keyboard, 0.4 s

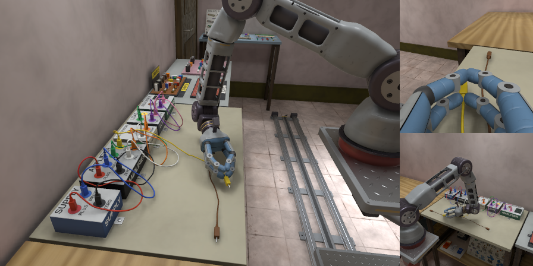R 77 464 599, 22 31 -93, -97 0 -23, 0, tips 18 -3 147, 18 6 147, -18 3 146, -18 -13 146. Base. Camera 514, 1 49 87, 100 -2 0

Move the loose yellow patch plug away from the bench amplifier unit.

> d11 f17 w3 q5
